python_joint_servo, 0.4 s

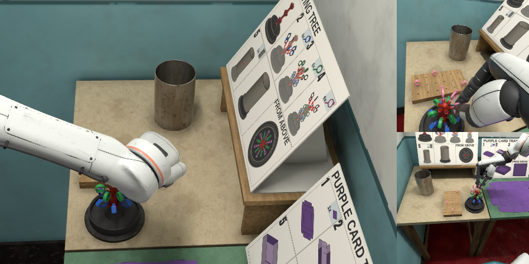R joints 33 16 101 25 81 -93, 571 -111 148, -16 37 -91, 91 42 1, 0, tips 21 58 177, 23 74 178, 9 62 96, -14 58 86, -30 57 77. Torso joints 455. Base. Camera 134 -906 1157, 44 57 -69, 83 -56 6
arm.servo_j([0.570, 0.278, 1.754, 0.438, 1.408, -1.627])
arm.gripper.move(0.000)
arm.move_thumb(0.021, 0.058, 0.177)
arm.move_index(0.023, 0.074, 0.178)
arm.move_middle(0.009, 0.062, 0.096)
arm.move_ring(-0.014, 0.058, 0.086)
arm.move_little(-0.030, 0.057, 0.077)
torso.move(0.455)
base.move(0.000, 0.000, 0.000)

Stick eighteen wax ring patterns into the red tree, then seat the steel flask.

arm.servo_j([0.566, 0.270, 1.773, 0.447, 1.396, -1.629])
arm.move_thumb(0.022, 0.063, 0.176)
arm.move_index(0.024, 0.070, 0.177)
arm.move_middle(0.009, 0.062, 0.097)
arm.move_little(-0.030, 0.058, 0.076)
